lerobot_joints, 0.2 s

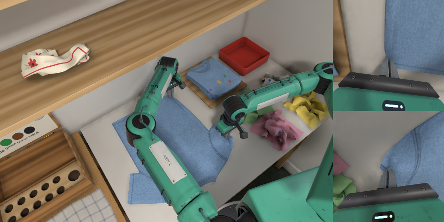R joints 89 19 -95 111 87 -85 77, 466 11 14, 0 0 -100, -25 97 0, 4. L joints 91 20 -100 55 96 -83 50, 771 180 14, 0 1 -100, -27 96 1, 4. Torso joints 480. Base. Camera 35 359 938, 57 -12 -81, -29 -96 -7
{"right_j1.pos": 88.8, "right_j2.pos": 18.7, "right_j3.pos": -94.8, "right_j4.pos": 110.6, "right_j5.pos": 86.8, "right_j6.pos": -85.5, "right_j7.pos": 77.4, "right_grip.pos": 3, "left_j1.pos": 91.1, "left_j2.pos": 20.1, "left_j3.pos": -99.5, "left_j4.pos": 54.9, "left_j5.pos": 95.6, "left_j6.pos": -83.2, "left_j7.pos": 49.9, "left_grip.pos": 4, "t1.pos": 479.6, "forward.pos": 0.0, "left.pos": 0.0, "turn_left.pos": 0.0}

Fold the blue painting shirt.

{"right_j1.pos": 88.6, "right_j2.pos": 18.4, "right_j3.pos": -94.8, "right_j4.pos": 110.4, "right_j5.pos": 86.7, "right_j6.pos": -85.3, "right_j7.pos": 77.5, "right_grip.pos": 1, "left_j1.pos": 91.0, "left_j2.pos": 20.4, "left_j3.pos": -99.5, "left_j4.pos": 55.1, "left_j5.pos": 95.5, "left_j6.pos": -83.2, "left_j7.pos": 49.8, "left_grip.pos": 2, "t1.pos": 479.3, "forward.pos": 0.0, "left.pos": 0.1, "turn_left.pos": 0.0}
